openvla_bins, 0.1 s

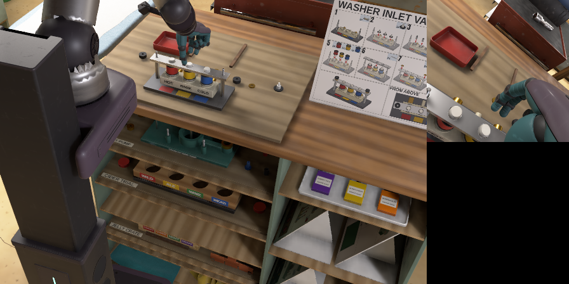R -68 -245 1488, -3 73 68, 39 -62 68, 46, tips 15 16 124, 24 77 126, 6 77 125, -10 40 67, -22 40 59. Base. Camera 1856, 3 -73 -68

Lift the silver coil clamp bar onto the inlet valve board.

128 132 132 128 128 128 122 128 128 128 128 128 128 128 128 128 128 128 128 128 128 128 128 128 128
